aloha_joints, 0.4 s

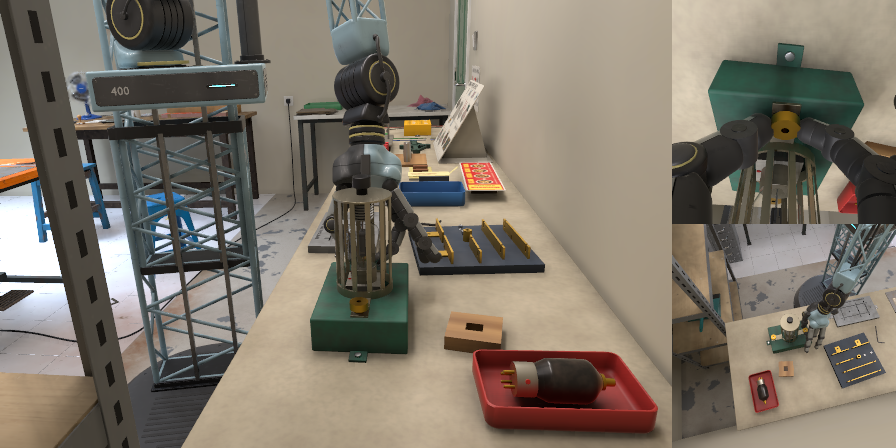R joints -57 50 -11 119 -69 10 40, 515 388 74, 33 -7 -94, 20 98 -1, 17, tips 0 -20 175, 30 95 176, 0 20 177, -30 105 172. Torso joints 660. Base. Camera 1281 264 380, -95 9 -31, 11 99 -5
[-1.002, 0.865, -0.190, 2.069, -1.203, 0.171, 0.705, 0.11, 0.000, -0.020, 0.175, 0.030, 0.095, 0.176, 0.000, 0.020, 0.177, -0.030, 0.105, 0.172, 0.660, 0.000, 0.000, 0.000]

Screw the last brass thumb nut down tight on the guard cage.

[-0.891, 0.870, -0.039, 1.997, -0.948, 0.368, 0.738, 0.01, 0.000, 0.008, 0.161, 0.030, 0.095, 0.176, 0.000, -0.021, 0.153, -0.030, 0.109, 0.169, 0.660, 0.000, 0.000, 0.000]
